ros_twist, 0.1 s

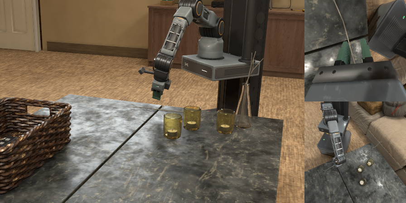R 506 207 543, -10 -43 -90, -68 -63 37, 29. Camera 1446 1858 1097, -46 -84 -30, -88 48 2

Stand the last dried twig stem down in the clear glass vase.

twist: {linear: {x: 0.058, y: -0.055, z: 0.014}, angular: {x: 0.66, y: 0.75, z: -0.07}}
gripper: {position: 0.029}
